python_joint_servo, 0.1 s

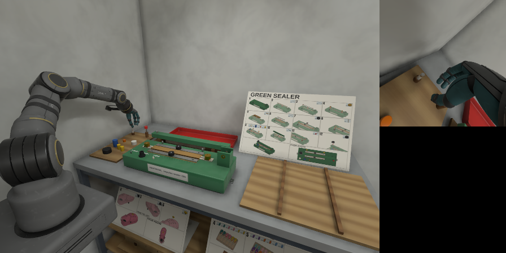R joints -52 57 -48 70 49 29 -11, 637 237 88, 7 0 -100, 98 16 7, 22, tips 12 22 104, 20 57 106, 5 57 105. Torso joints 557. Base. Camera -125 -499 437, 84 43 -34, 44 -90 -3
arm.servo_j([-0.900, 0.992, -0.834, 1.229, 0.849, 0.507, -0.194])
arm.gripper.move(0.022)
arm.move_thumb(0.012, 0.022, 0.104)
arm.move_index(0.020, 0.057, 0.106)
arm.move_middle(0.005, 0.057, 0.105)
torso.move(0.557)
base.move(0.000, 0.000, 0.000)

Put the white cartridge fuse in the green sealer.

arm.servo_j([-0.713, 1.065, -0.635, 0.973, 0.890, 0.564, -0.449])
